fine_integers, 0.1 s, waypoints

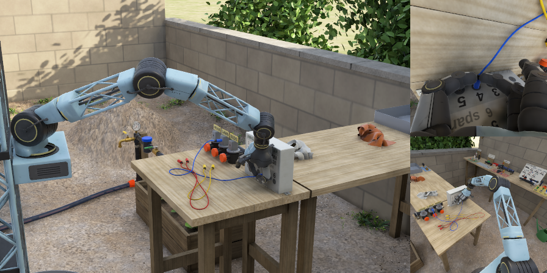R 907 -182 44, 10 40 -91, -24 90 37, 3, tips 0 -15 159, 30 95 176, 0 11 162, -30 96 176. Camera 84 -1986 883, 30 90 -32, 95 -32 0
90702,-18154,4426,-3235,29199,5894,311,0,-1531,15874,3034,9461,17605,0,1110,16161,-3034,9601,17595

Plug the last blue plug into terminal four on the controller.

90576,-18004,4466,-3214,29212,5867,0,0,-829,15497,3034,9473,17595,0,-49,15463,-3034,9616,17594
